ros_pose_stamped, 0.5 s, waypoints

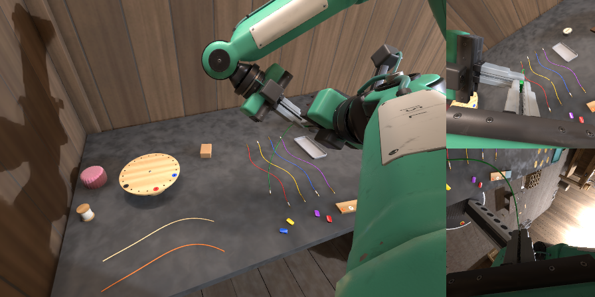R 409 -417 290, -83 2 -56, -44 -62 64, 2. L 393 -394 303, 33 -78 -53, -87 -3 -50, 5. Camera 467 25 540, 20 -77 -61, -97 -24 -2
right_pose: {position: {x: 0.4091, y: -0.4174, z: 0.2901}, orientation: {x: 0.794, y: -0.386, z: -0.427, w: 0.197}}
right_gripper: {position: 0.0022}
left_pose: {position: {x: 0.3928, y: -0.3939, z: 0.3029}, orientation: {x: 0.545, y: -0.685, z: 0.466, w: 0.131}}
left_gripper: {position: 0.0054}

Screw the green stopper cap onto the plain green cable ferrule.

right_pose: {position: {x: 0.4088, y: -0.4180, z: 0.2900}, orientation: {x: 0.794, y: -0.383, z: -0.429, w: 0.198}}
right_gripper: {position: 0.0005}
left_pose: {position: {x: 0.3934, y: -0.3937, z: 0.3027}, orientation: {x: 0.094, y: -0.871, z: 0.460, w: -0.143}}
left_gripper: {position: 0.0000}
